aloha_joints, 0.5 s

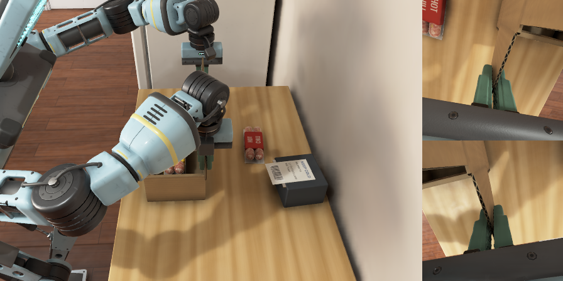R joints 137 25 -84 67 101 -102 -45, 620 -162 985, 0 9 -100, 100 1 0, 6. L joints 139 24 -87 66 103 -101 -45, 621 161 989, 0 -8 -100, -100 0 0, 4. Torso joints 298. Base. Camera 602 -808 1623, 4 75 -66, 100 -4 0
[2.431, 0.420, -1.517, 1.156, 1.791, -1.763, -0.794, 0.04, 2.395, 0.433, -1.464, 1.175, 1.758, -1.774, -0.792, 0.05, 0.298, 0.000, 0.000, 0.000]

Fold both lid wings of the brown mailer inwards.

[2.432, 0.438, -1.515, 1.197, 1.792, -1.757, -0.686, 0.00, 2.396, 0.448, -1.462, 1.214, 1.759, -1.768, -0.680, 0.00, 0.298, 0.000, 0.000, 0.000]
